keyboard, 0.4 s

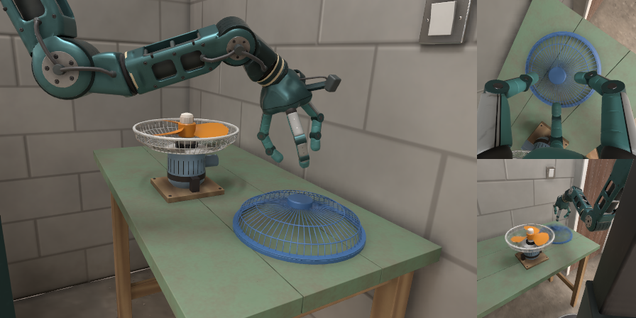R 124 169 651, 33 94 5, -79 31 -52, 68, tips 0 -42 152, 36 21 152, -37 21 153. Base. Camera 336, 1 28 96, 100 -5 0

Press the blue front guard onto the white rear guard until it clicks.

> d13 f35 w13 k1 q5 l1
